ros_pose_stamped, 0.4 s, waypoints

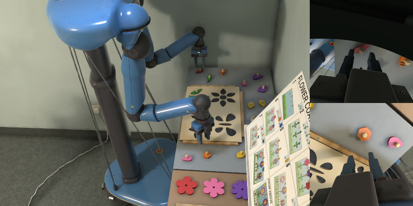R 310 -300 72, 0 0 -100, -89 -46 0, 35. L 418 316 53, 0 0 -100, 97 -25 0, 35. Base. Camera 133 -1282 1185, -1 76 -65, 99 -9 -13
right_pose: {position: {x: 0.3102, y: -0.3001, z: 0.0724}, orientation: {x: -0.854, y: 0.520, z: -0.001, w: 0.000}}
right_gripper: {position: 0.0345}
left_pose: {position: {x: 0.4181, y: 0.3164, z: 0.0534}, orientation: {x: 0.792, y: 0.610, z: -0.001, w: 0.001}}
left_gripper: {position: 0.0345}
base: {forward: 0.0000, left: 0.0000, turn_left: 0.000}

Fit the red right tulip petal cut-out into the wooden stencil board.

right_pose: {position: {x: 0.3101, y: -0.3004, z: 0.0723}, orientation: {x: -0.854, y: 0.520, z: -0.001, w: 0.001}}
left_pose: {position: {x: 0.4194, y: 0.3165, z: 0.0428}, orientation: {x: 0.793, y: 0.610, z: 0.001, w: 0.000}}
left_gripper: {position: 0.0295}
base: {forward: 0.0002, left: 0.0000, turn_left: 0.000}
